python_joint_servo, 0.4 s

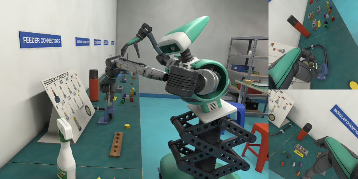R joints 148 81 -73 120 -84 101 -140, 464 -305 989, 0 1 -100, 100 0 0, 96, tips 15 -12 123, 21 106 124, 4 106 125, -13 107 122, -28 104 102. L joints 127 54 -93 104 111 -61 -24, 577 111 794, 1 3 -100, -32 95 2, 18, tips 16 -29 124, 25 -62 125, 6 -62 125, -10 -41 58, -21 -40 53. Torso joints 46. Camera 519 1041 1075, -7 -97 -24, -100 6 5
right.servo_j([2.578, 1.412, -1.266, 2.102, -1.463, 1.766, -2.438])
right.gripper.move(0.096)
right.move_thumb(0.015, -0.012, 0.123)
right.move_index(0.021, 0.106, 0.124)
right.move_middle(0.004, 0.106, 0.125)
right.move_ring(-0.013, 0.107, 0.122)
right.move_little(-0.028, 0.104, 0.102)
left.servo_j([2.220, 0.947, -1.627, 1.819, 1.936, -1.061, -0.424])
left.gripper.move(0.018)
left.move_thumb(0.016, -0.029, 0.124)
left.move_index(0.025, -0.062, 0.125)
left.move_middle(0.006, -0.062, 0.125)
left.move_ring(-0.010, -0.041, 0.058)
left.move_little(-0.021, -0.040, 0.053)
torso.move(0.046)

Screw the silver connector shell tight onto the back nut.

right.servo_j([2.578, 1.411, -1.267, 2.103, -1.463, 1.766, -2.436])
left.servo_j([2.110, 0.718, -1.517, 1.446, 2.219, -1.498, -1.247])
left.gripper.move(0.003)
left.move_thumb(0.018, -0.059, 0.111)
left.move_index(0.021, -0.047, 0.119)
left.move_middle(0.006, -0.047, 0.118)
left.move_ring(-0.010, -0.042, 0.056)
left.move_little(-0.022, -0.041, 0.052)
